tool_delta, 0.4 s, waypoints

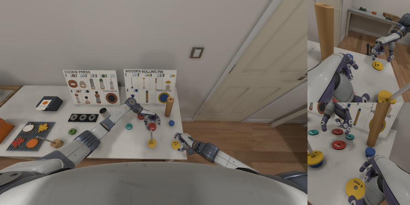R 157 722 179, -46 89 -8, -18 0 98, 43, tips 15 7 118, 15 86 119, 6 44 74, -10 40 66, -21 39 60. L 1 675 285, 30 65 -70, -92 0 -40, 44, tips 15 -6 121, 15 -87 121, 6 -44 74, -10 -41 65, -22 -40 59. Base. Head 0 54. Camera 770, 0 81 58, 100 0 0

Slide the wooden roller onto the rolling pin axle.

R499499502500499501500t500500500i500500500m500500500r500500500l500500500 L478456445559540466499t500500500i500500500m500500499r500501501l501500501 B500500500
